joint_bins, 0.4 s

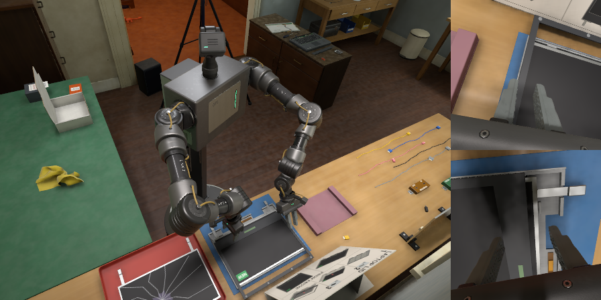R joints 85 39 -119 119 -63 -19 91, 401 -272 53, 1 0 -100, -97 25 -1, 61. L joints 86 -5 -125 80 -37 -30 -26, 598 -64 66, 53 -25 -81, -35 -94 6, 22. Torso joints 803. Base. Camera 712 -778 1210, -40 56 -73, 78 62 4

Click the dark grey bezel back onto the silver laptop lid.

128 124 131 117 127 133 146 143 117 138 133 115 163 124 62 38 128 128 128 128
